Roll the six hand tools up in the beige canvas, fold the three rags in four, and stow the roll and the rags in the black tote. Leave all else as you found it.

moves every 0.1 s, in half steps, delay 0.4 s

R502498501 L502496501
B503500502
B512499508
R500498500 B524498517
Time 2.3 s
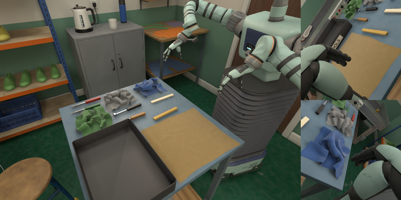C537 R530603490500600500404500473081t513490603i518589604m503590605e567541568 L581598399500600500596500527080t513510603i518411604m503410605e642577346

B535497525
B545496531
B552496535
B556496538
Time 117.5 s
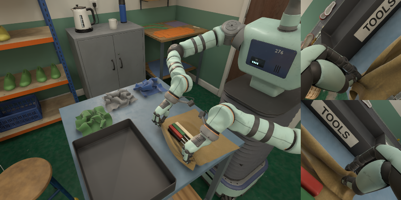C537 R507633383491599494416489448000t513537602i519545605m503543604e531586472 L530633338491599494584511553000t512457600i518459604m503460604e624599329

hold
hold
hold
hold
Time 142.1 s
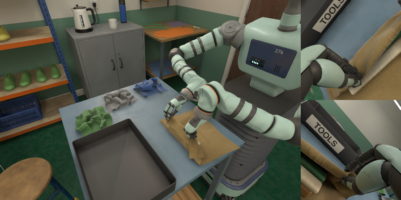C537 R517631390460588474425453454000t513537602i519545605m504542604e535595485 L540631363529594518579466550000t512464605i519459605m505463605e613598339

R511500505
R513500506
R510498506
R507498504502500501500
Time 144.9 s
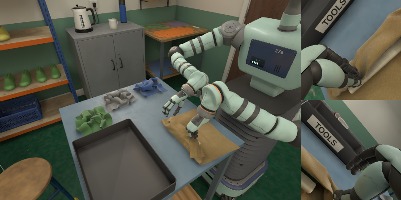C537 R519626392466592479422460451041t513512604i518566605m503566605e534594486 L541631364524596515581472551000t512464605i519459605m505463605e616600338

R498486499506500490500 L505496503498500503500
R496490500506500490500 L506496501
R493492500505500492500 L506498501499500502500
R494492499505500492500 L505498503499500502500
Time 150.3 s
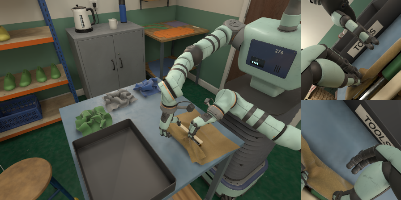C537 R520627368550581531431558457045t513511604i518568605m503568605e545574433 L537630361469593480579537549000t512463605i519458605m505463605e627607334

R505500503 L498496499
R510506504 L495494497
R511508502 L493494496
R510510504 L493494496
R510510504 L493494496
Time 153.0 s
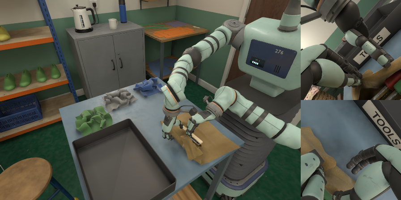C537 R523631368550581531431558457045t513511604i518568605m503568605e545577434 L534624360466591478577541549000t513463605i519458605m505463605e625606334

R515498507
R514496508
R514494508
R512496507
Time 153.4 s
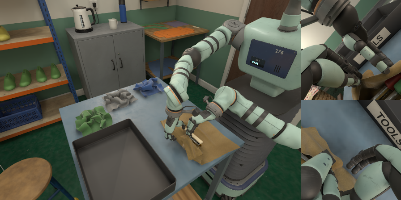C537 R525631367550581531431558457045t513511604i518568605m503568605e544578435 L534624359465591478577541549000t513463605i519458605m505463605e625606334

R511496509
R511496509
R507496507
hold
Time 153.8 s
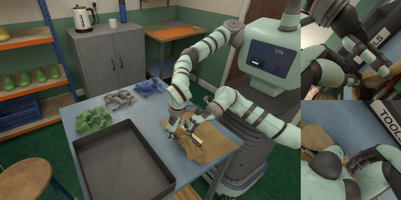C537 R528631369549581531431558457045t513511604i518568605m503568605e543579437 L534624360465591478577541549000t513463605i519458605m505463605e625606334

hold
hold
hold
R502496501
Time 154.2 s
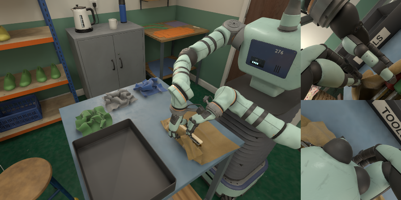C537 R529631370550581531431558457045t513511604i518568605m503568605e541579439 L534624360466591478577541549000t513463605i519458605m505463605e625606334

hold
R502496501
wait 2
R494496499
R483496497499500502500
R479494496497500505500
R476490497496500507500
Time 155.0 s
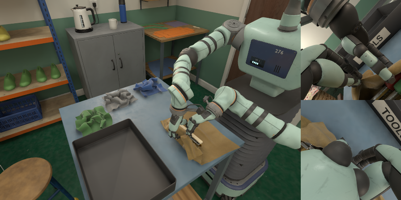C537 R529631369550581531431558457045t513511604i518568605m503568605e542579439 L534624360466591478577541549000t513463605i519458605m505463605e625606334

R476484508495500508500
R476478520493500512500
R472470534489500517500
R469462546487500520500
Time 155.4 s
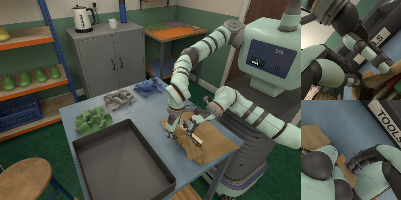C537 R526631368549582530430557456045t513511604i518568605m503568605e543578437 L534624359466591478577541549000t513463605i519458605m505463605e625606334

R467462557485500524500
R467464560484500525500
R472470563485500524500
R477476563485500524500e480494584
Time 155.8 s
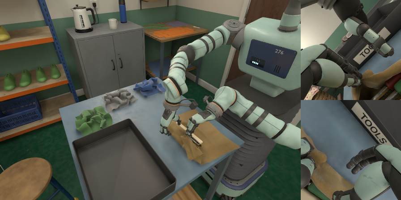C537 R519627372540588525425548453045t513511604i518568605m503568605e538577445 L534624359465591478577541549000t513463605i519458605m505463605e625606334

R482480555486500522500
R487484544489500517500
R490490531493500512500
R494494520496500507500
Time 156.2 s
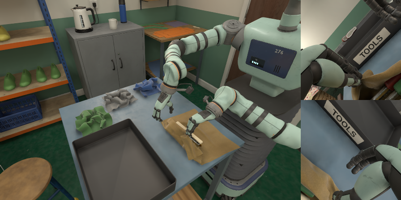C537 R511620384523596514418527449045t513511604i518568605m503568605e530576464 L534624360465591478577541548000t513463605i519458605m505463605e625606334

R498494511500500504500
L503496499
R503496499500500500500
hold
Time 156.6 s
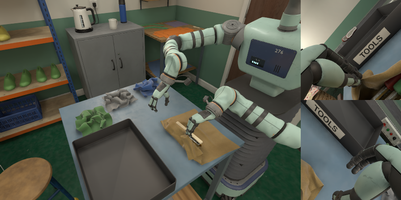C537 R507617394509599505416510447045t513511604i518568605m503568605e528576479 L534624360466591478577541548000t513463605i519458605m505463605e625605334

hold
L502498501502500497500
L502500501503500495500
L502502501506500494500e495490497
L501502498506500494500e493490496
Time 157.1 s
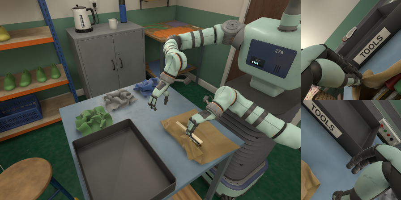C537 R506617395507600505416509447045t513511604i518568605m503568605e528576480 L534624360466591478577541548000t513463605i519458605m505463605e625605334

L501502498504500493500
L502502501505500492500
R502496501 L502502501505500492500
L501502498504500493500
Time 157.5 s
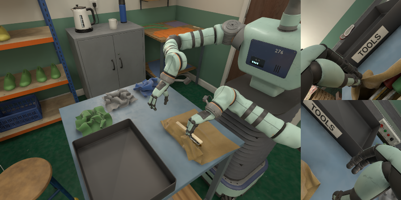C537 R506617395507600505416509447045t513511604i518568605m503568605e528576480 L534625360469593481579536550000t513463605i519459605m505463605e624604333

L500502500504500493500
L502502501505500492500
L502502501505500492500
L500500500504500493500
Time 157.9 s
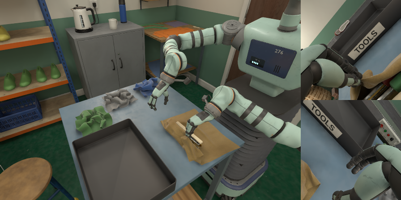C537 R506617395507600505416509447045t513511604i518568605m503568605e528576480 L534626360474595484581530551000t513463605i519459605m505463605e623604334

L501500498504500493500
L503502499505500492500
L500502500505500492500
L500502500504500493500
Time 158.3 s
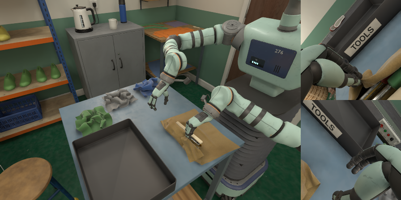C537 R506617395507600505416509447045t513511604i518568605m503568605e528576480 L534628360480597487582524552000t513463605i519459605m505463605e622604334

L503502499504500493500
L503502499504500493500
L500502500504500493500
L500502500503500495500
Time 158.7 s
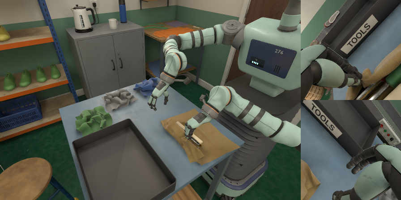C537 R506617395507600505416509447045t513511604i518568605m503568605e528576480 L534629360486599491584516552000t513463605i519459605m505463605e621603335

L503500499502500497500
hold
hold
L502496501
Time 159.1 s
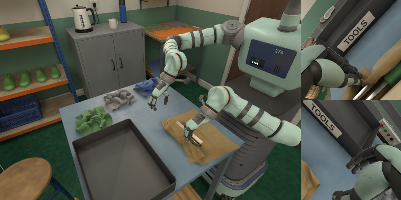C537 R506617395507600505416509447045t513511604i518568605m503568605e528576480 L534630359491599495584510553000t513463605i519459605m505463605e620603335

Lt502481493i497513494
Lt501489496i498507497m499499499
Lt501505499i499493500m499488501
Lt501513500i500484501m499481501
Lt501518500i500483500m499485501
Lt500515500i499488499m499489500
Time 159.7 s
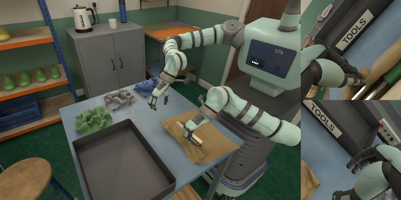C537 R506617395507600505416509447045t513511604i518568605m503568605e528576480 L534630359492600495584509553000t512463605i518458605m505463605e620603335

Lt500507500i499497499
hold
hold
hold
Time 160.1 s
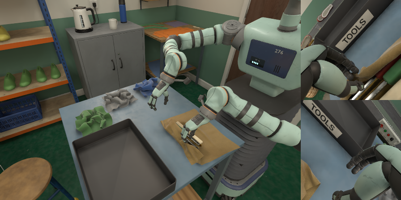C537 R506617395507600505416509447045t513511604i518568605m503568605e528576480 L534630359492600495584509553019t513476605i519443606m504446605e620603335

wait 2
L503490499502500497500t500505500i500496500m500495500
L503484499505500492500t500507500i500493500m500492500
L500478500507500488500
L499472497511500483500
L500470493514500478500
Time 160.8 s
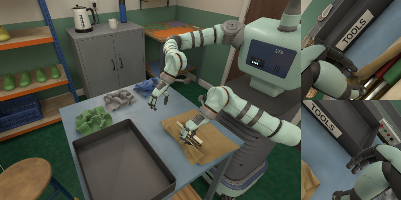C537 R506617395507600505416509447045t513511604i518568605m503568605e528576480 L534630359492600495584509553026t513480605i518441605m503442605e620603335

L499470490516500475500
L496476488517500473500
L494486487517500473500
L495494482517500473500
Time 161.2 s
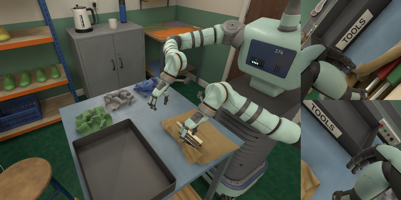C537 R506617395507600505416509447045t513511604i518568605m503568605e528576480 L534626359502600501585498553039t513486605i518434605m503434605e617599336

L493498481518500471500
L492504483517500473500
L492512483516500475500
L492516486514500478500
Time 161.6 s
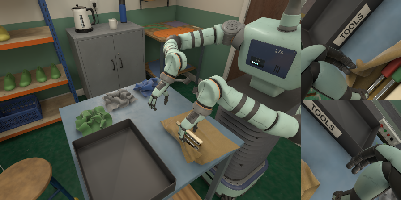C537 R506617395507600505416509447045t513511604i518568605m503568605e528576480 L533622357522597514582474551040t513487605i518434605m503434605e611592338

L493518489511500483500
L495516492505500489500
L499510494503500492500
L502504497
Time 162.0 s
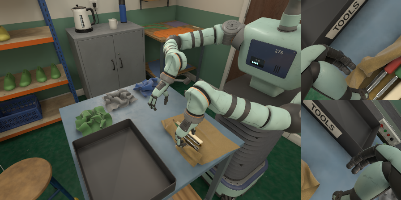C537 R506617395507600505416509447045t513511604i518568605m503568605e528576480 L531623353542587526574450546040t513487605i518434605m503434605e604585343

hold
hold
hold
hold
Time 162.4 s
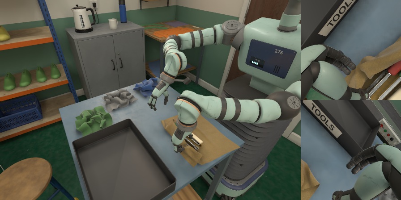C537 R506617395507600505416509447045t513511604i518568605m503568605e528576480 L529627351551580531568440542040t513487605i518434605m503434605e598580351

hold
L509494501
hold
hold
